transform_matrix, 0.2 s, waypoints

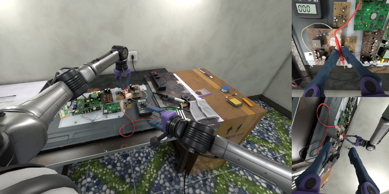R 435 210 159, 35 86 -38, 16 34 93, 50. L 611 501 106, -2 -3 -100, -88 48 1, 8. Camera 114 45 528, 68 41 -61, 52 -86 0
right matrix: -0.924 0.164 0.345 0.435 0.382 0.341 0.859 0.210 0.024 0.926 -0.378 0.159; gripper: 0.050
left matrix: -0.479 -0.878 -0.021 0.611 -0.877 0.480 -0.028 0.501 0.035 0.005 -0.999 0.106; gripper: 0.008

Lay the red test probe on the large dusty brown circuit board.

right matrix: -0.927 0.169 0.336 0.435 0.375 0.350 0.859 0.210 0.027 0.921 -0.388 0.158
left matrix: -0.619 -0.785 -0.029 0.629 -0.785 0.619 -0.027 0.486 0.039 0.006 -0.999 0.088; gripper: 0.007
